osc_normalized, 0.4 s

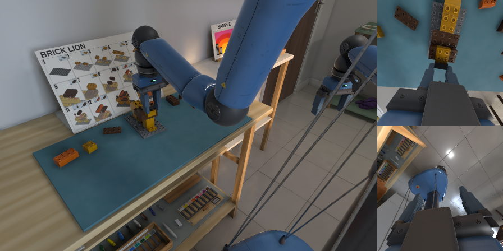R 246 -251 92, 0 0 -100, -21 -98 0, 94. L 465 337 115, -1 0 -100, 21 -98 0, 31. Camera -216 516 539, 74 -34 -58, -41 -91 2

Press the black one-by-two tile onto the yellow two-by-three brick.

[0.000, 0.000, 0.000, 0.000, 0.000, 0.000, -1.00, 0.002, 0.002, -0.052, 0.000, 0.000, 0.000, 1.00]
